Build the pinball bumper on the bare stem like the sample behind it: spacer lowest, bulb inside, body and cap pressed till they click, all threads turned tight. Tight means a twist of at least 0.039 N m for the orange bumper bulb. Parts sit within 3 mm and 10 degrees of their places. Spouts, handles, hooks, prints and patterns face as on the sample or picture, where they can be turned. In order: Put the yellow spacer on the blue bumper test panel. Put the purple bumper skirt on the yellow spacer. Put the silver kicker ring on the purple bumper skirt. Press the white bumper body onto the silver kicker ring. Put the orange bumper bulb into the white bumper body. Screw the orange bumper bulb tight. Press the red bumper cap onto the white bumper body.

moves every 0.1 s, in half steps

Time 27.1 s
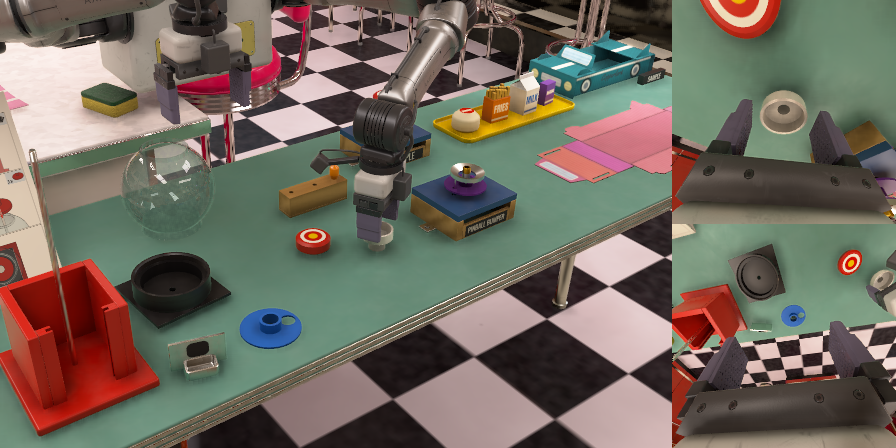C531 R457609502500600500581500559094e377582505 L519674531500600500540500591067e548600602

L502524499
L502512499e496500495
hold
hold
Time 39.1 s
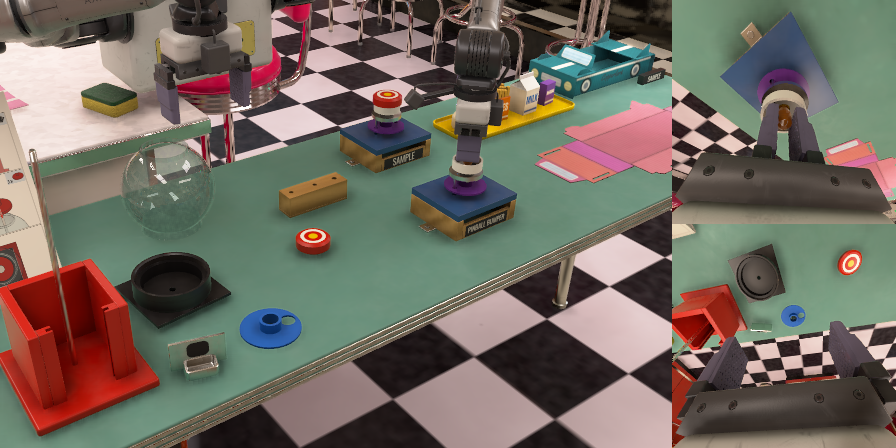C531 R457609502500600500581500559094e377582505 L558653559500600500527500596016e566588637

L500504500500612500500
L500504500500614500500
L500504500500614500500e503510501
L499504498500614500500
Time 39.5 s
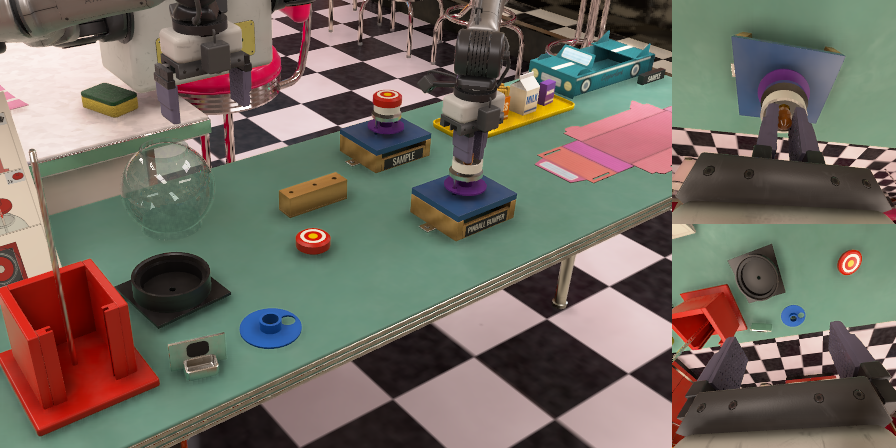C531 R457609502500600500581500559094e377582505 L558654559500600500587500549016e567590638

L499504498500612500500
L499504498500612500500e501510497
L499504498500612500500
L499504498500614500500
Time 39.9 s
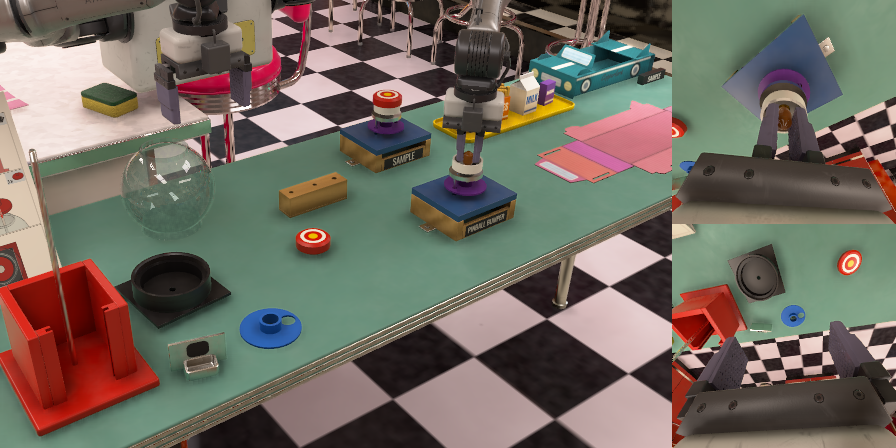C531 R457609502500600500581500559094e377582505 L558654559500600500596500472016e567592638

L497504499500614500500e501506502
L497504499500612500500
L497504499500614500500
L497504499500614500500e501508497
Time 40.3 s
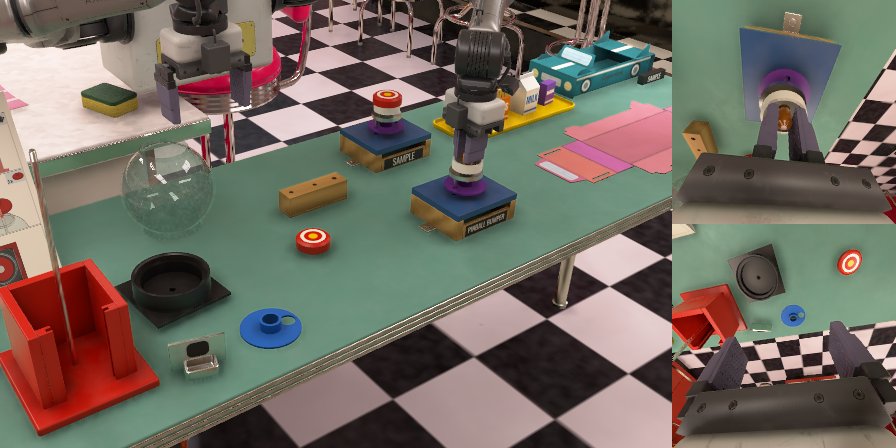C531 R457609502500600500581500559094e377582505 L558654559500600500547500412016e568594639

L497504499500614500500
L497504499501612502500
L497504499501612502500e501504502
L496504500500614500500
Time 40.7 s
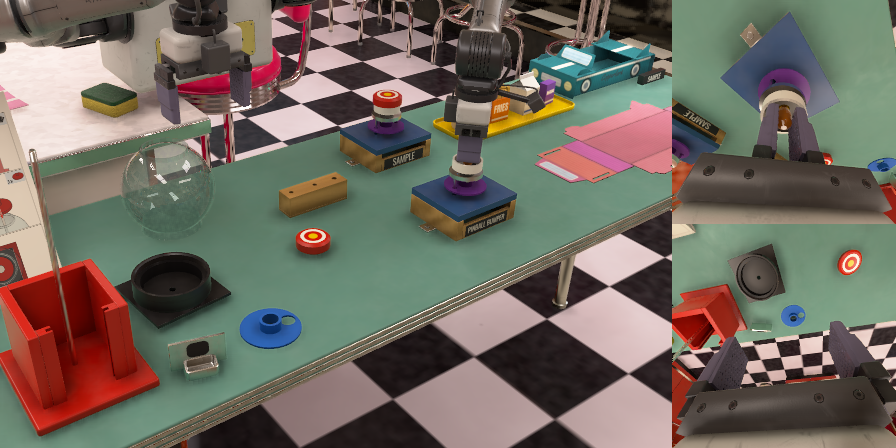C531 R457609502500600500581500559094e377582505 L558654559500600500471500404016e568595639

L496504500500614500500
L496504501500614500500
L498504501501614502500e501504502
L498504501501612502500
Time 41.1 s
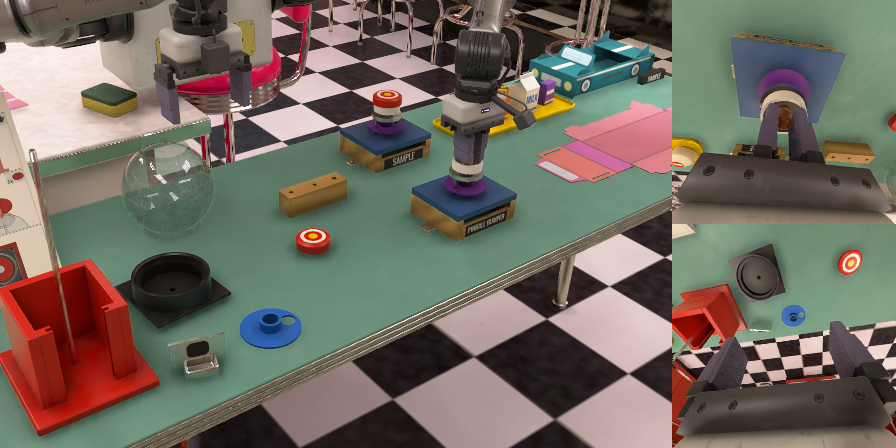C531 R457609502500600500581500559094e377582505 L558654558500600500416500445016e568596639

L498504501500606500500
L498504501500570500500
hold
L498502501500506500500
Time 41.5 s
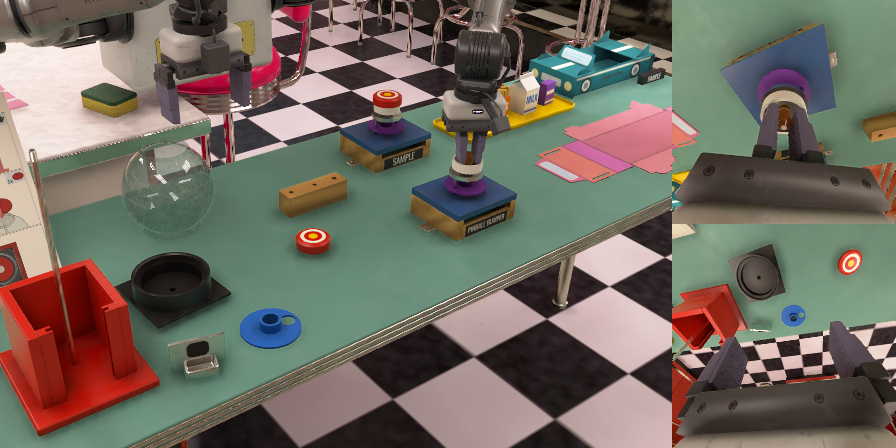C531 R457609502500600500581500559094e377582505 L558654558500600500400500492016e568597639

hold
L498502501500500500509
hold
hold
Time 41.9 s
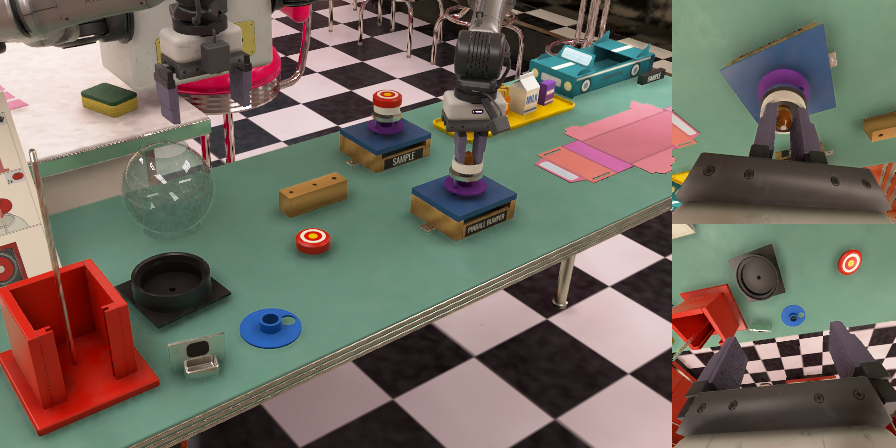C531 R457609502500600500581500559094e377582505 L558654558500600500400500492019e568597639

hold
L500500500500494500500
L500500500500456500500e499494496
L500500500500416500500
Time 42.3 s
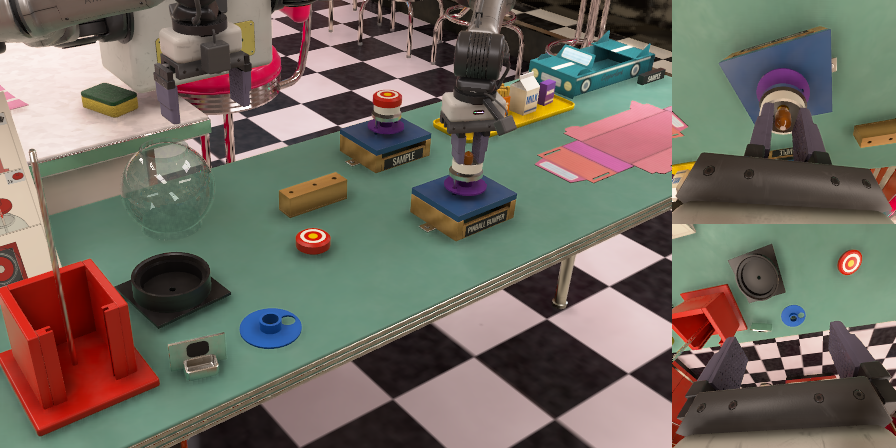C531 R457609502500600500581500559094e377582505 L557654559500600500404500473025e568597639

L500498500500394500500e499492496
L500500500500390500500
L502500499500390500500e499492496
L500500500500390500500
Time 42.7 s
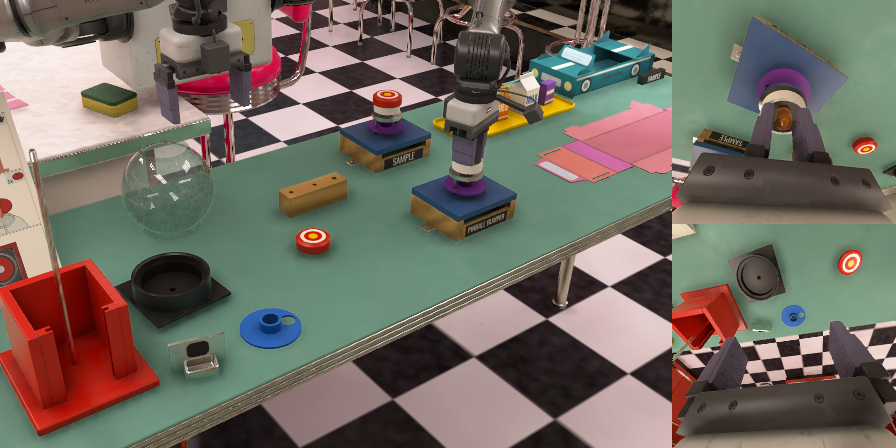C531 R457609502500600500581500559094e377582505 L558654559500600500450500413025e568596639

L500498500500390500500
L500500500500390500500e498490501
L500500500500390500500
L500498500500390500500
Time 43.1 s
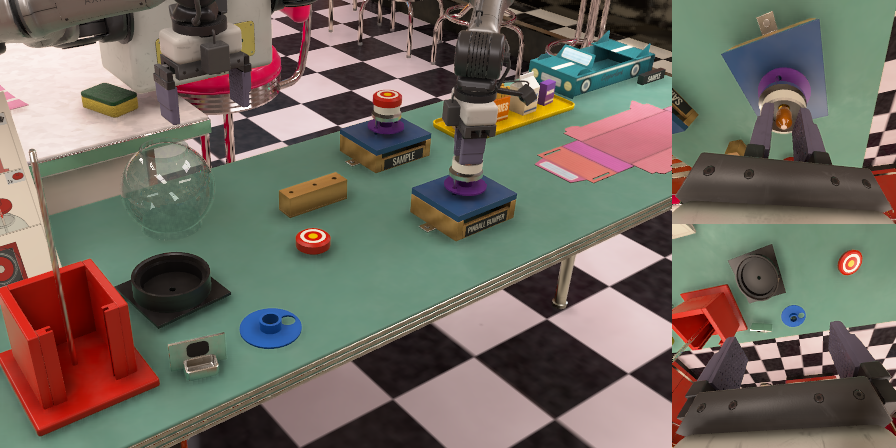C531 R457609502500600500581500559094e377582505 L557654559500600500525500403025e568594639

L500498500500388500500e499494496
L500500500500388500500
L500500500500390500500
L501500502500390500500e498488501
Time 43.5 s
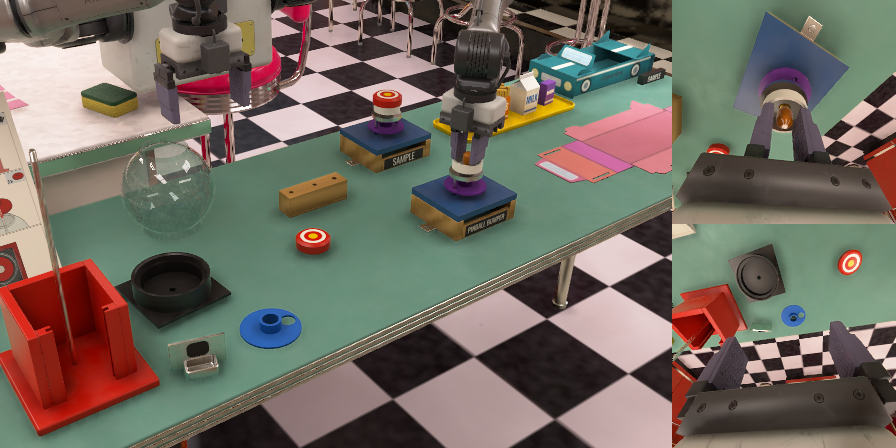C531 R457609502500600500581500559094e377582505 L558654559500600500586500450025e568593638

L500500500500390500500
L500498500500390500500
L500500500500390500500e498494494
L500500500500390500500
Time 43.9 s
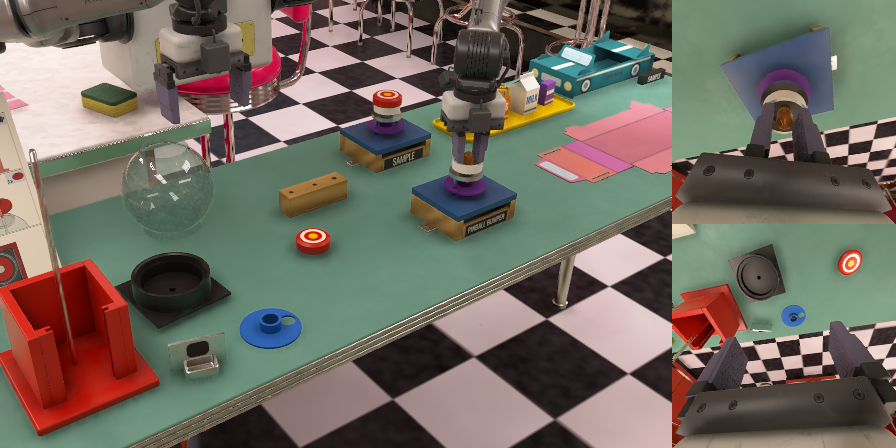C531 R457609502500600500581500559094e377582505 L557654559500600500597500525025e567591638

L500500500500390500500e497486497
L500500500500388500500
L500498500500388500500
L500500500500396500500
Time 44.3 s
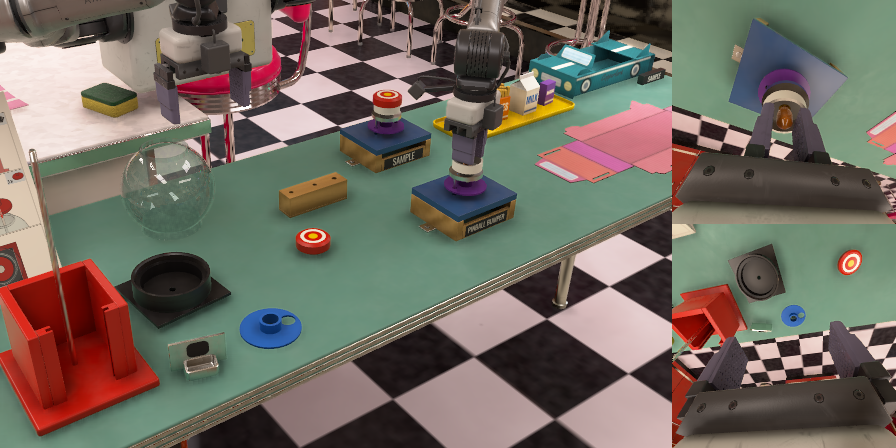C531 R457609502500600500581500559094e377582505 L558654559500600500551500586025e567589638

L500500500500434500500e497490499
L500500500500474500500
hold
L500500500500500500488
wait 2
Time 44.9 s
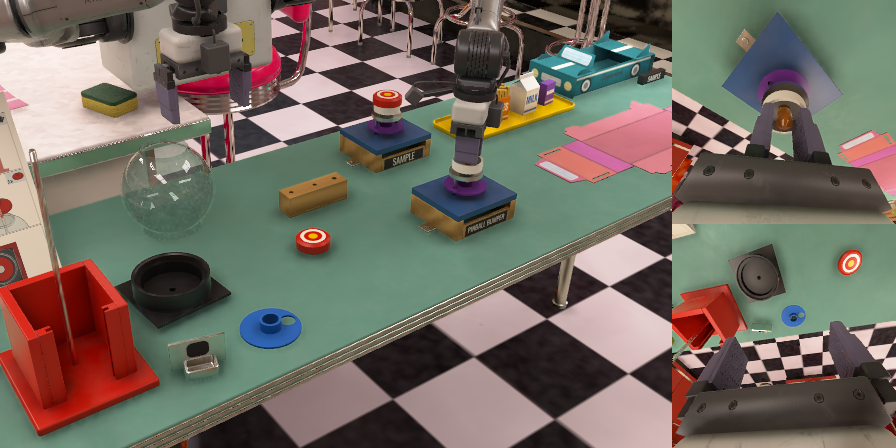C531 R457609502500600500581500559094e377582505 L558654559500600500532500595025e566588637

hold
hold
hold
L500500500500508500500
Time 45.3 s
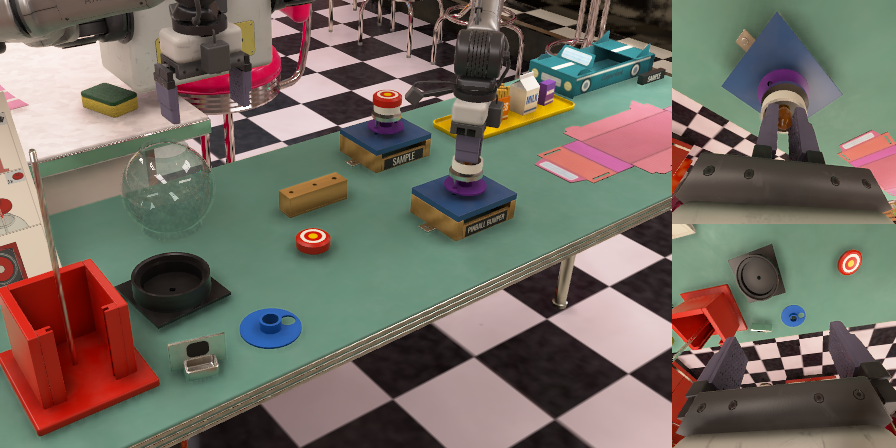C531 R457609502500600500581500559094e377582505 L558654559500600500533500595016e566588637

L500500500500544500497
L500500500500582500497
L500500500500604500497e503510501
L499500498501610502497
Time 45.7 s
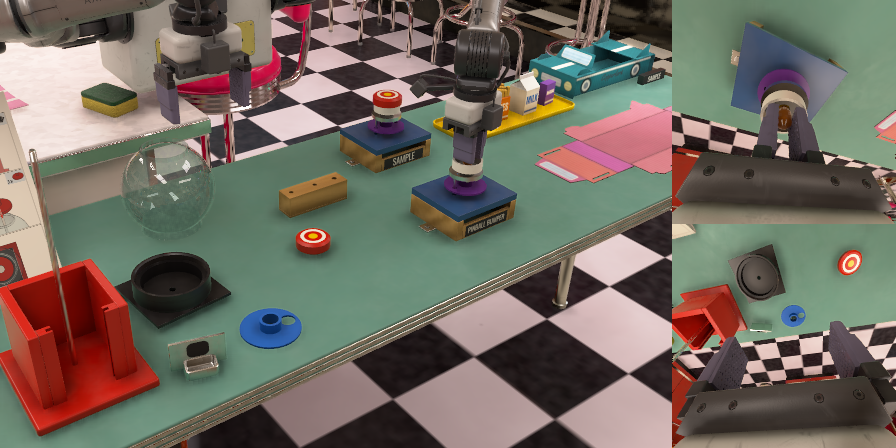C531 R457609502500600500581500559094e377582505 L558654559500600500573500569016e567590638

L499500498501610502497e501508497
L499500498500612500500
L499500498500612500500e501504502
L499500498498610501500
